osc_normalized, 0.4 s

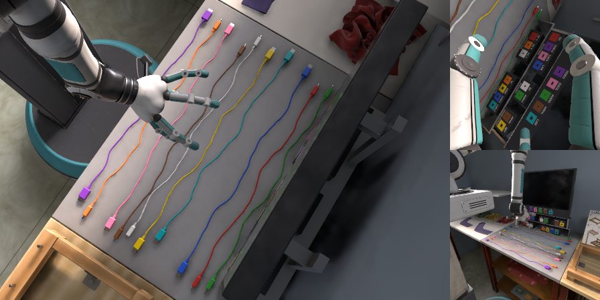R 516 -3 234, 74 35 -57, 67 -34 66, 158, tips 0 -89 147, 85 -28 147, 52 72 147, -52 72 147, -85 -28 147. Base. Camera 748 -245 1274, -11 19 -98, 85 53 1

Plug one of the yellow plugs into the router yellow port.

[-0.011, 0.159, 0.028, 0.025, 0.023, 0.145, -0.68, 0.000, 0.081, 0.001, -0.085, 0.026, 0.002, -0.050, -0.066, 0.002, 0.050, -0.066, 0.002, 0.085, 0.026, 0.002, 0.000, 0.000, 0.000]
